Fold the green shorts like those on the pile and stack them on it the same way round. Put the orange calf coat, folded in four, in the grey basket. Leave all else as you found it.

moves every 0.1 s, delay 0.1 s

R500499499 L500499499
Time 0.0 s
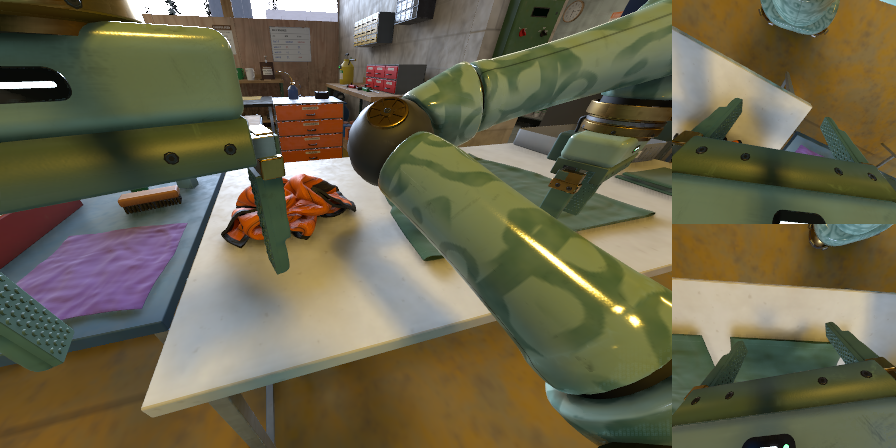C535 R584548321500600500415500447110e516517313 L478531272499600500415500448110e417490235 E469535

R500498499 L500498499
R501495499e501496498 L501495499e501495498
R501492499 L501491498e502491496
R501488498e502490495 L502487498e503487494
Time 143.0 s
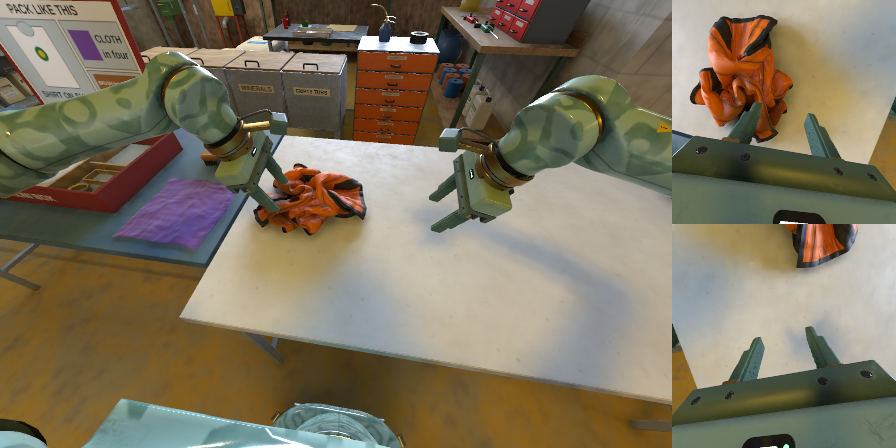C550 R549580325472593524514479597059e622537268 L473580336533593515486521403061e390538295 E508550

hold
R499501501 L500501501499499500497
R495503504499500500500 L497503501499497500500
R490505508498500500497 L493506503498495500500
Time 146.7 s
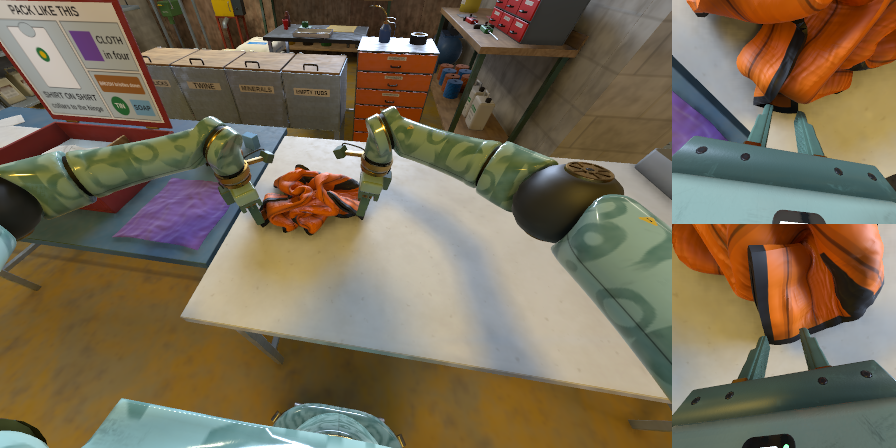C550 R517609357485599502515500599043e567546297 L451611348508600504553500415032e393548297 E508550

R499507499 L502504501
hold
R500500500
hold
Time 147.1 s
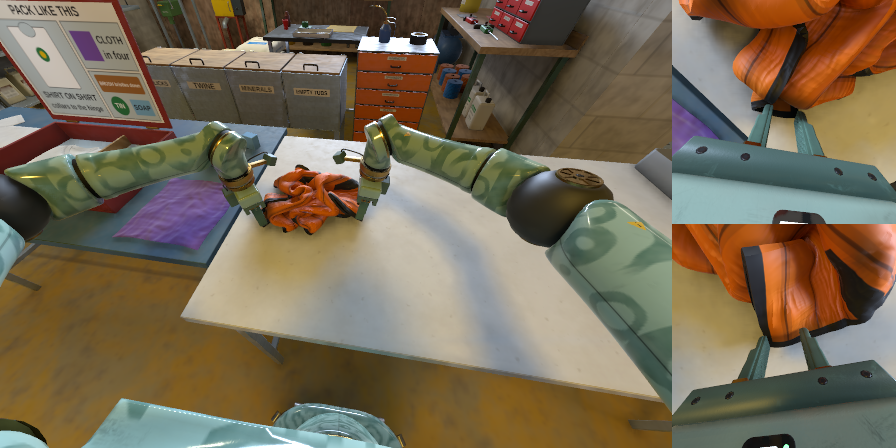C550 R517612357485599502515500599043e567547297 L451613349508600505553500415032e394549297 E508550

hold
L501500499
R500501499 L501501499
R500502499 L500502499
R500502500 L500503500
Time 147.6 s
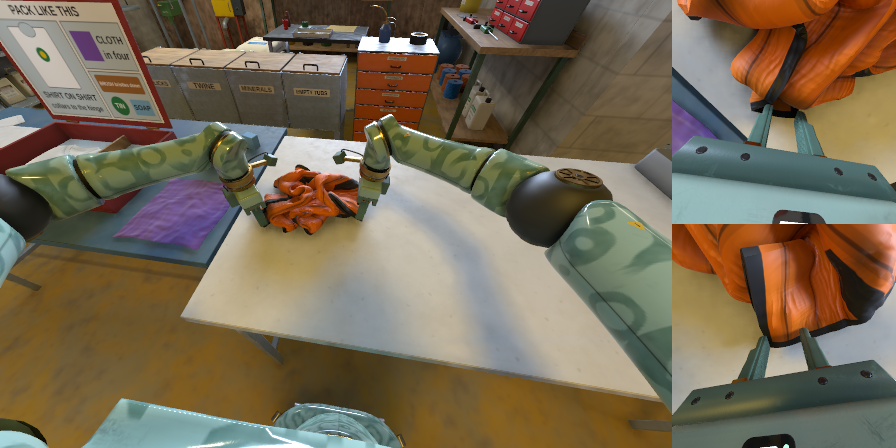C550 R517613357485599502515500599043e567548297 L452614349508600505553500415032e394550297 E508550

R500502500 L500503500
R500502499 L500503499
R500503499 L500502499500500500497
L500502499
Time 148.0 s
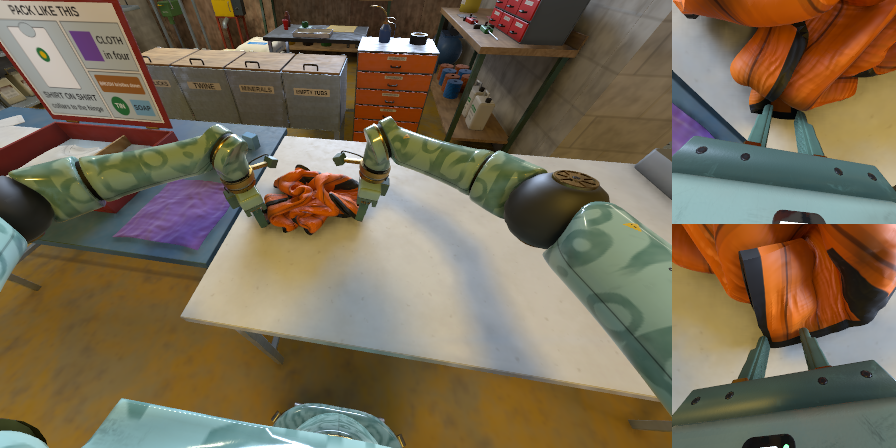C550 R517614357485599502515500599043e566548297 L452615349508600505553500415028e395550297 E508550

L500502500
R500501500 L500502499
R500502500 L500502499
hold
R500502500500500500496 L500503499499500500497
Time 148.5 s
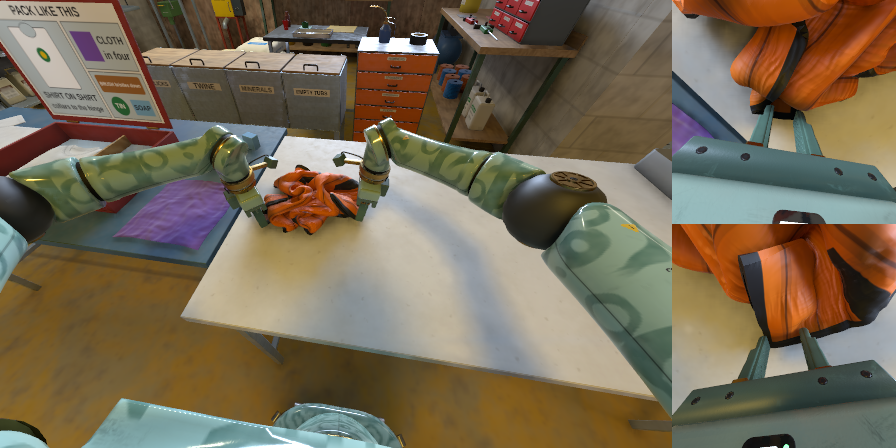C550 R517614357485599502515500599043e566549297 L452615349508600505553500415029e395550297 E508550

L500503499499500500496
L500502499
hold
hold
R500502499 L500503499
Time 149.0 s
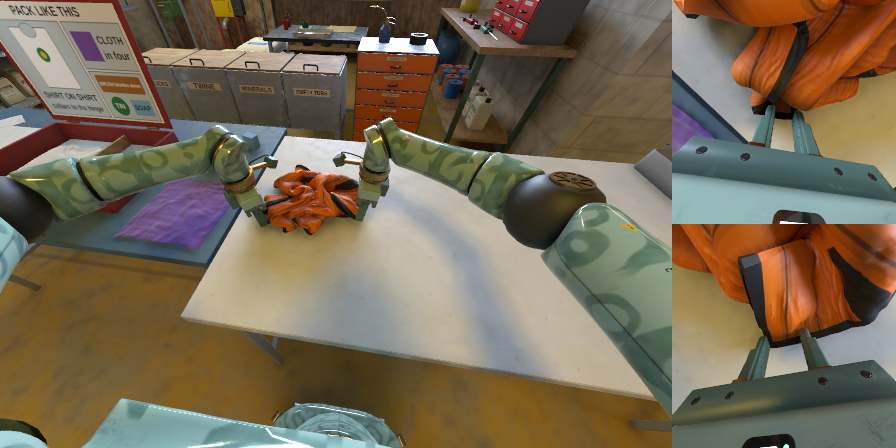C550 R517614357485599502515500599038e566549297 L452615349508600505553500415025e395550297 E508550

L500503499499500500503
hold
R499502500500500500497 L500502499499500500497
R499503500
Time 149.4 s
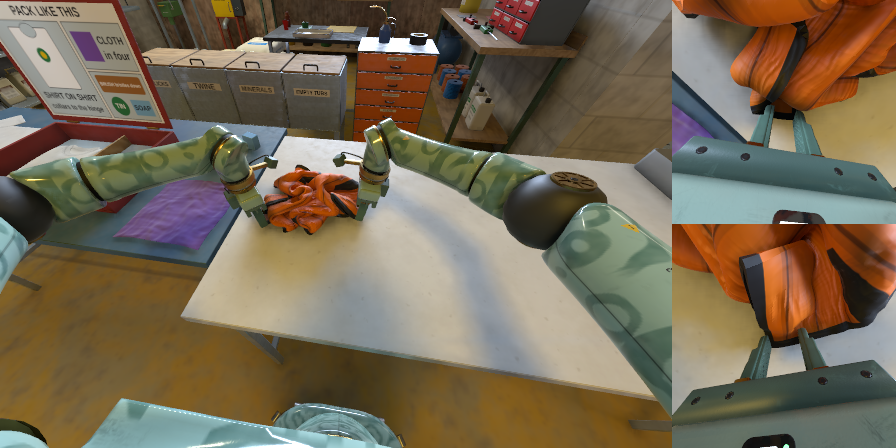C550 R517614357485599502515500599036e566549297 L452615349508600505553500415025e395550297 E508550

R500502500500500500497
hold
R500503500500500500497 L500503499499500500497
hold
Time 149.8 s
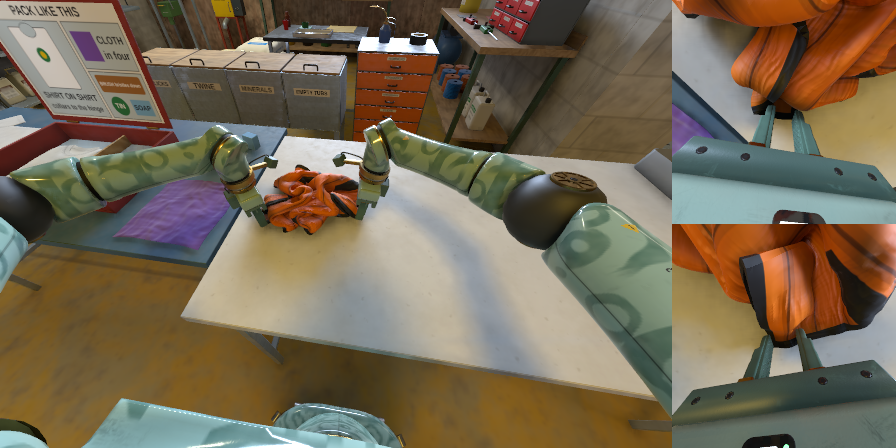C550 R517614357485599502515500599030e566549297 L452615349508600505553500415022e395550297 E508550

R500502500500500500497 L500503499499500500497
hold
R500502500500500500495 L500502499499500500497
hold
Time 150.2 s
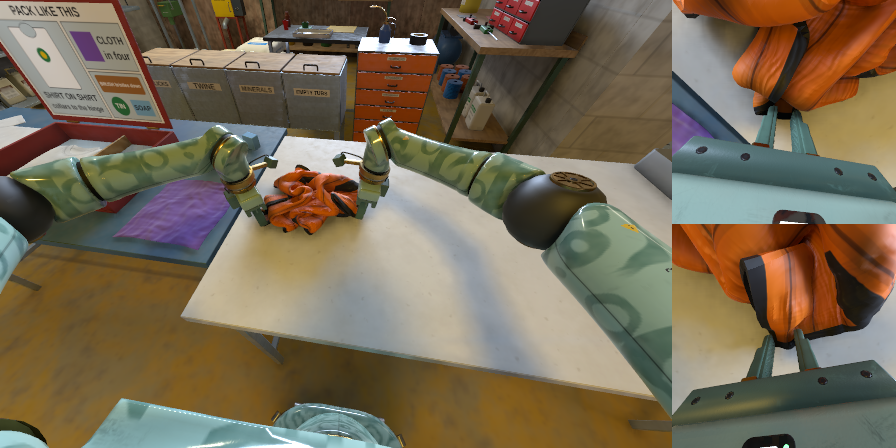C550 R517614357485599502515500599023e566549297 L451615349508600505553500415018e395550297 E508550

R500503499500500500496 L500503499499500500497
hold
R500502499 L500502499500500500497
hold
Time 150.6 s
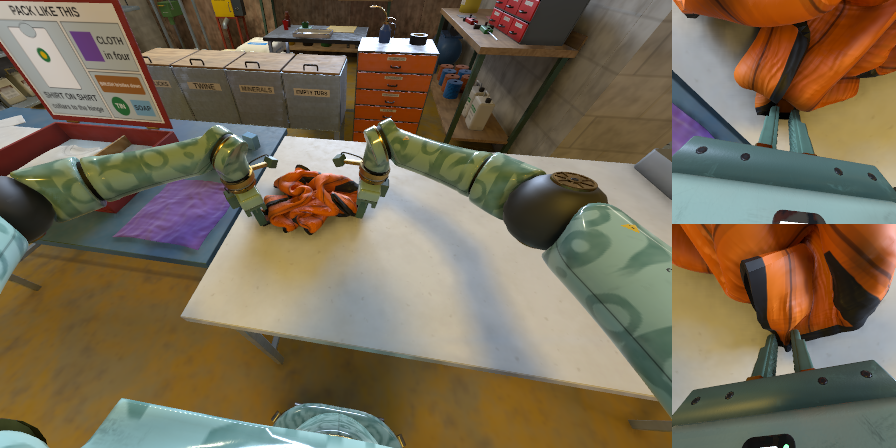C550 R517614357485599503515500599020e566549297 L451615349508600505553500415013e395550297 E508550

R500503500499500500496 L500503499499500500497
hold
R500502499500500500495 L500503498499500500497
hold
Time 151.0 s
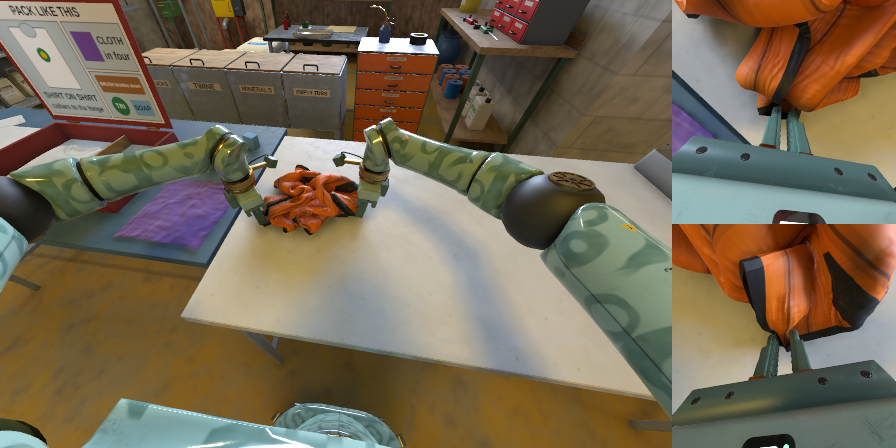C550 R517614357485599502515500599012e566549297 L451615349508600505553500415004e395550297 E508550

R500503499 L500502499499500500505
hold
L500503499
hold
R500502499499500500497 L500502499500500500497
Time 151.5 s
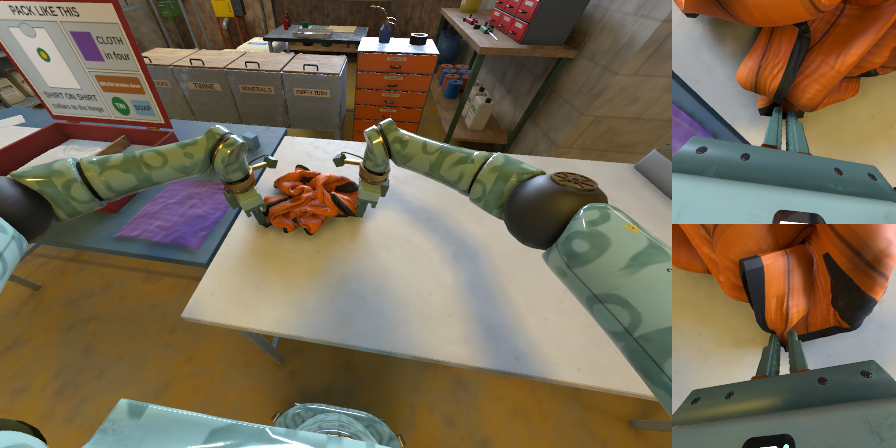C550 R517614357485599503515500599012e566549297 L451615349508600505553500415008e395550297 E508550

R500502499499500500497
R500503499500500500497 L500503499499500500507
hold
hold
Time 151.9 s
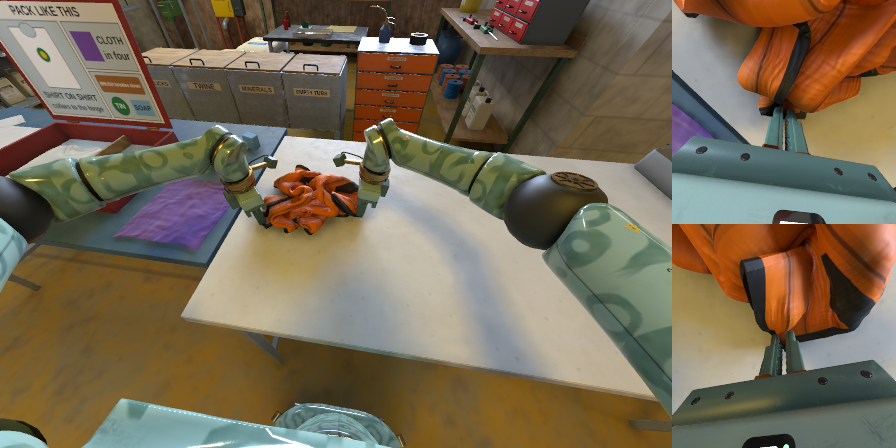C550 R517614357484599503515500599007e566549297 L451615349508600505553500415005e395550297 E508550

hold
L500502500500500500497
hold
L500503499499500500506
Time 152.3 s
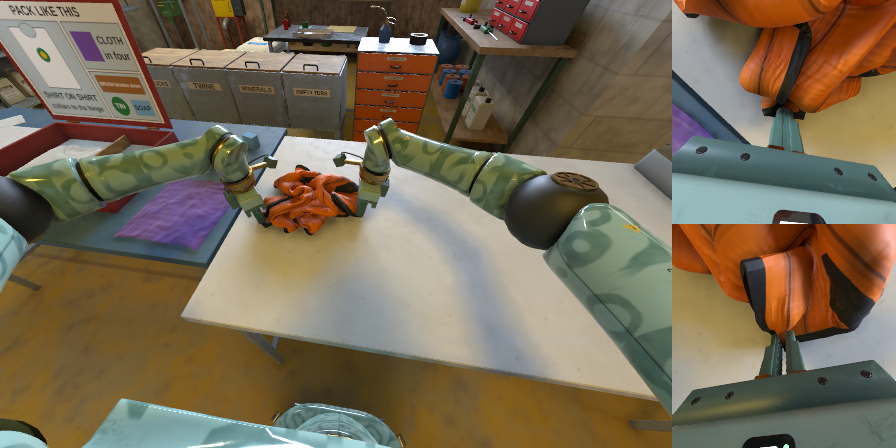C550 R517614357484599503515500599007e567549297 L451615349508600505553500415000e395550297 E508550

R500502500
hold
R500503500 L500502500
hold
hold
L500503500
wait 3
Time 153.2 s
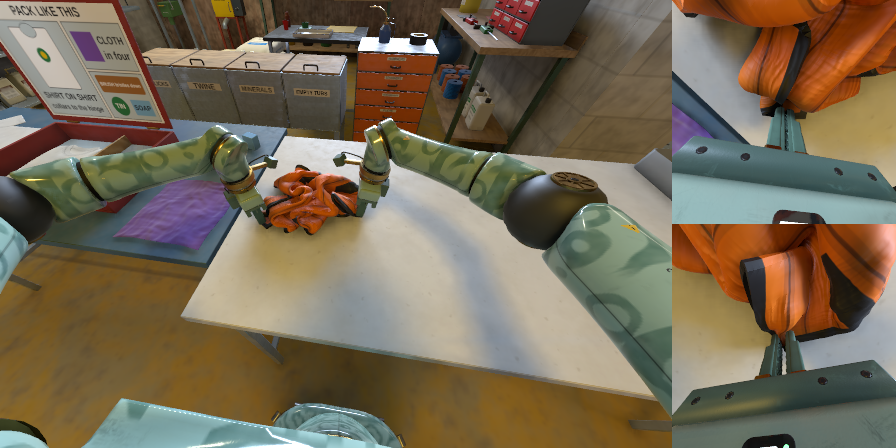C549 R517614357484599503515500599007e566549297 L452615349508600505553500415002e395550297 E508550

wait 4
R500502499 L500502500
hold
R500503500
hold
L500503500
hold
hold
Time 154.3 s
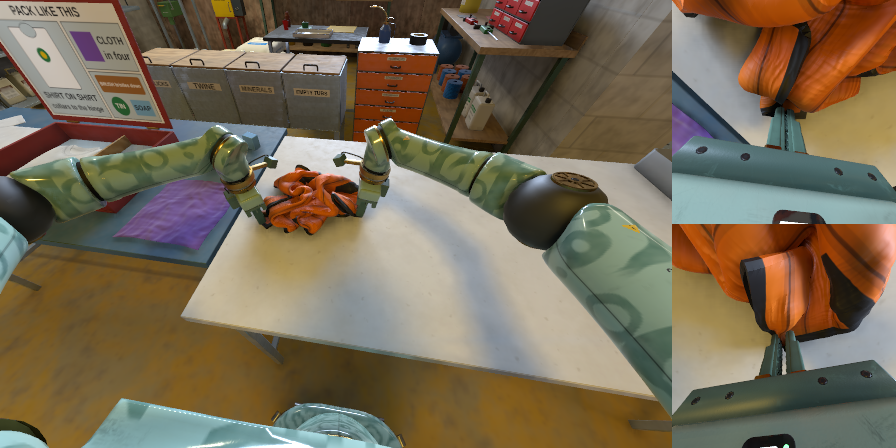C549 R517614357484599503515500599007e566549297 L452615349508600505553500415002e395550298 E508550

hold
hold
hold
hold
hold
L500502500
hold
hold
L500503500
hold
hold
hold
hold
hold
hold
L500502500
hold
L500503500
hold
R500502500
hold
R500503500
hold
L500502500
hold
L500503500
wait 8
L500502500
hold
L500503500
hold
hold
hold
L499502498
L499502495
L499502492500500501495
L499502490
L499502489
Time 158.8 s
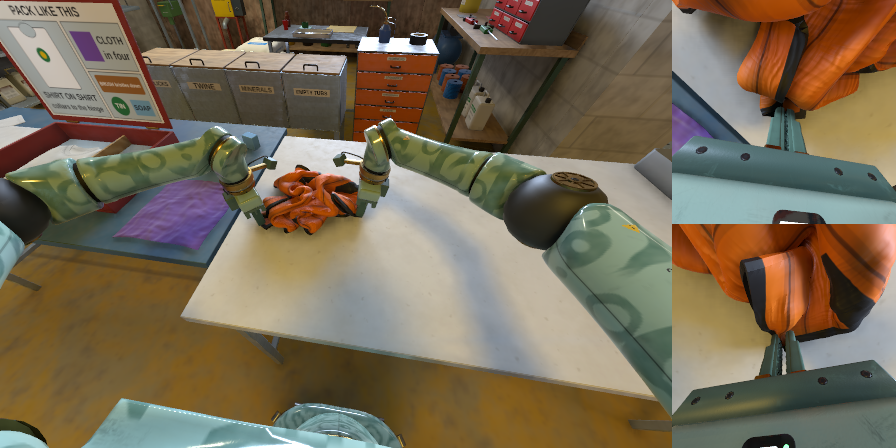C550 R517614357484599502515500599007e566549297 L451615347508600505553500415000e394550297 E508550

L498502489
L498502489
L498502489
L499502488
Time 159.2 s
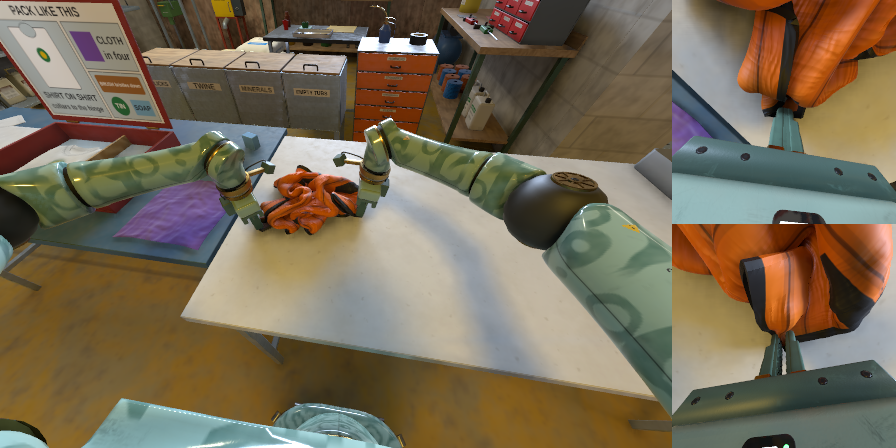C550 R517614357484599502515500599007e566549297 L451615343507600505553501415000e391550295 E508550

L499502488
L498502489
L498502489
L498502489
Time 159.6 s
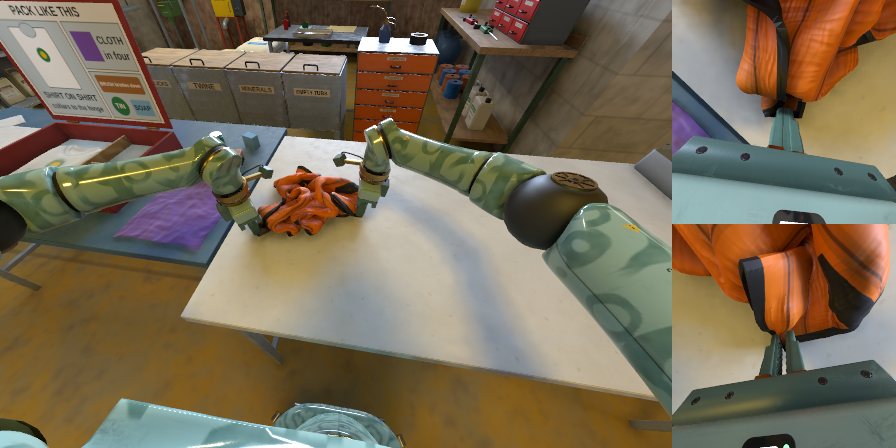C550 R517614357484599502515500599007e566549297 L450615339508600505553501415000e389550293 E508550

L499502488
L499502490
L499502493
L499502496
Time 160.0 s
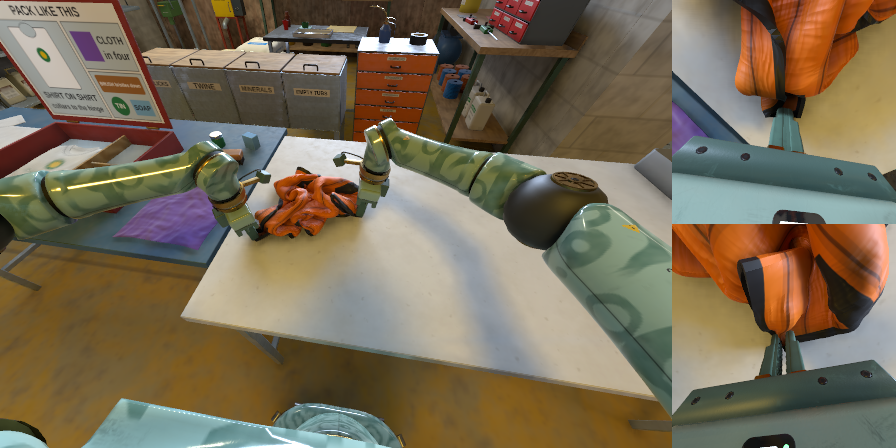C550 R517614357484599502515500599007e566549297 L450615335508600505553501415000e387550291 E508550

hold
hold
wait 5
L500499499499500500510
L500495499499500500531
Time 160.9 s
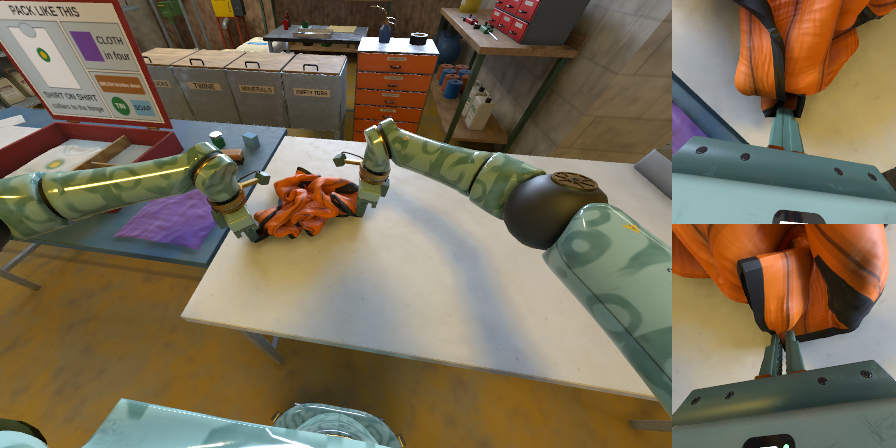C550 R517614357484599502515500599007e566549297 L450615334508600505553500415000e387550290 E508550

L500490500
L500487500500500500511
L500488500
L500491500
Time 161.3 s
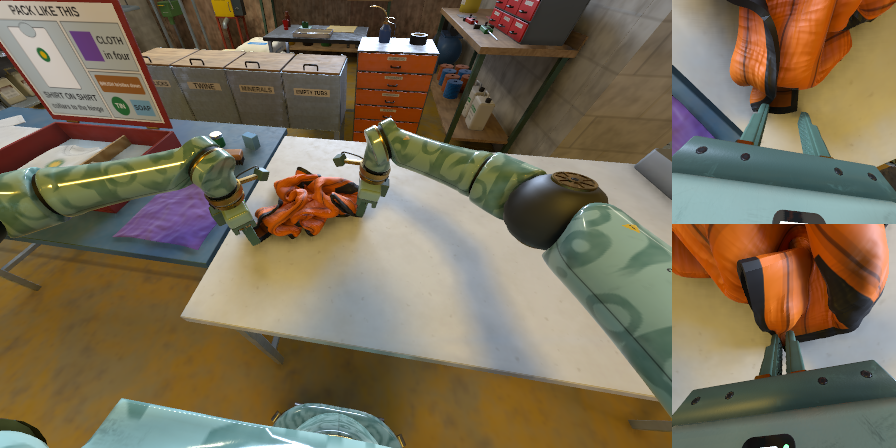C550 R517614357484599502515500599007e566549297 L450611334508600505553500415042e386548290 E508550

L500495500
hold
hold
hold
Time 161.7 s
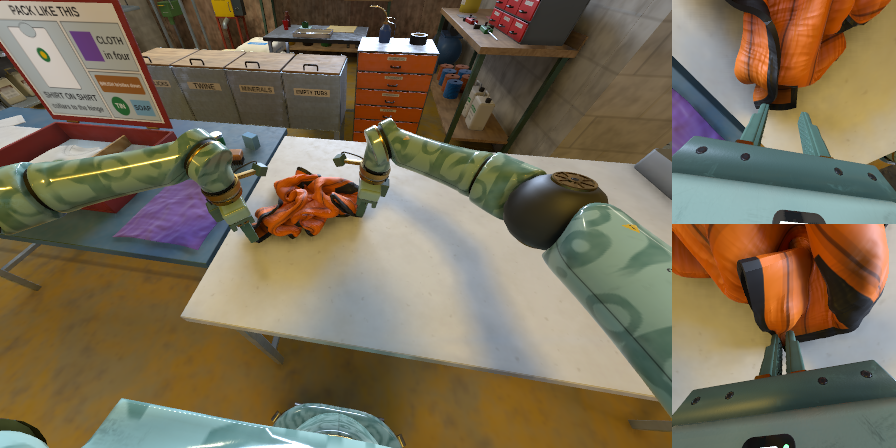C550 R517614357484599502515500599007e566549297 L450609334508600505553500415042e386547290 E508550

L501500501500498501495
L502500502501495502486
L503501503502491503500
L503502504502488504491
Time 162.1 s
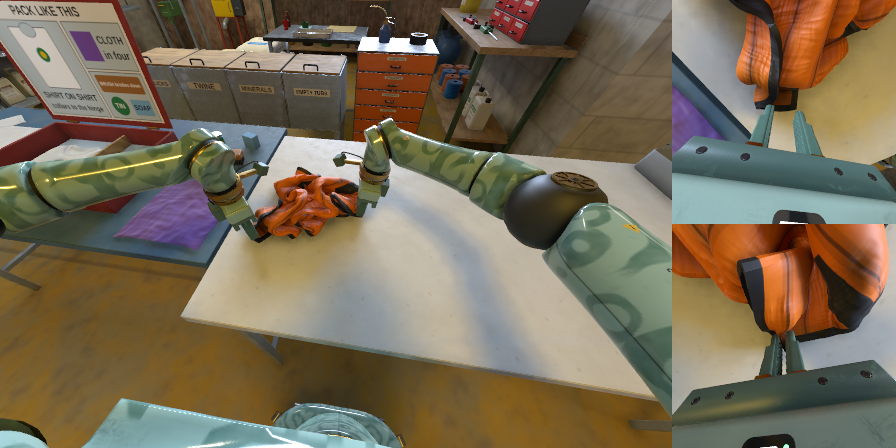C550 R517614357484599502515500599007e566549297 L450609335505600506558502419028e387548292 E508550

L503502504502487504500
L502503503503488504497
L501505502502491503500
L500506501501494502500
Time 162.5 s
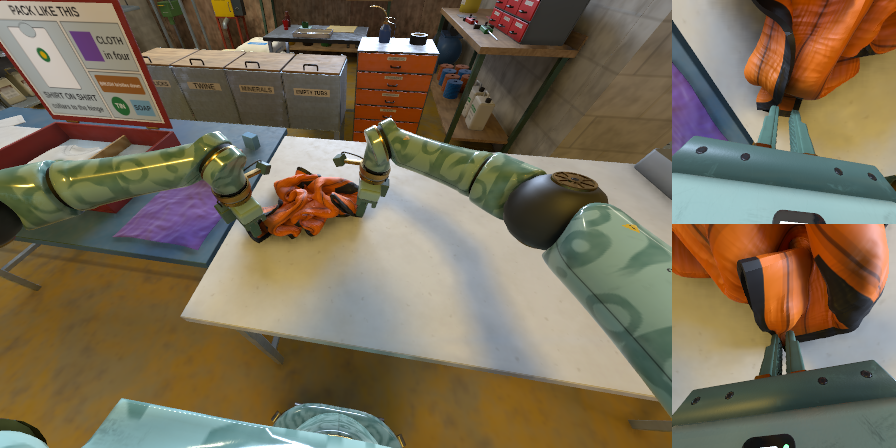C550 R517614357484599502515500599007e566549297 L451611336498600510571508430016e390548294 E508550

L500507500
L500508499
L500507500
L500505500
